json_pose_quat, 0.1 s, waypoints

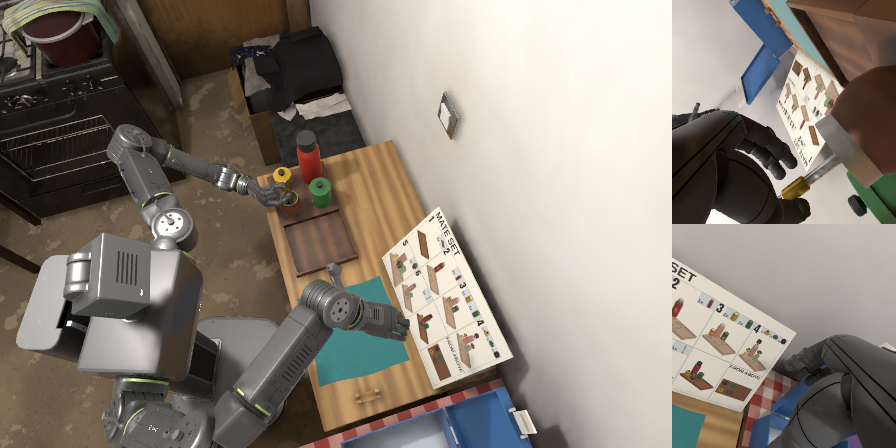R 567 -15 415, 0 0 -100, 100 0 0, 81, tips 13 -10 103, 18 89 104, 3 90 105, -11 90 102, -24 88 86. L 296 453 147, 95 31 -1, -31 95 -4, 25, tips 12 -21 105, 20 -58 105, 5 -58 105, -8 -34 51, -18 -34 48. Base. Camera 521 -228 1300, -5 44 -90, 100 3 -4
{"right": {"position": [0.567, -0.015, 0.415], "rotation": [0.000, -0.707, -0.707, 0.001], "gripper": 0.081, "thumb": [0.013, -0.010, 0.103], "index": [0.018, 0.089, 0.104], "middle": [0.003, 0.090, 0.105], "ring": [-0.011, 0.090, 0.102], "little": [-0.024, 0.088, 0.086]}, "left": {"position": [0.296, 0.453, 0.147], "rotation": [0.695, -0.126, 0.701, 0.097], "gripper": 0.025, "thumb": [0.012, -0.021, 0.105], "index": [0.020, -0.058, 0.105], "middle": [0.005, -0.058, 0.105], "ring": [-0.008, -0.034, 0.051], "little": [-0.018, -0.034, 0.048]}, "base": [0.000, 0.000, 0.000]}

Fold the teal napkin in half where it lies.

{"left": {"position": [0.263, 0.443, 0.148], "gripper": 0.026, "thumb": [0.012, -0.020, 0.104], "index": [0.020, -0.059, 0.105], "ring": [-0.008, -0.033, 0.055], "little": [-0.018, -0.033, 0.050]}, "base": [0.000, 0.001, 0.000]}
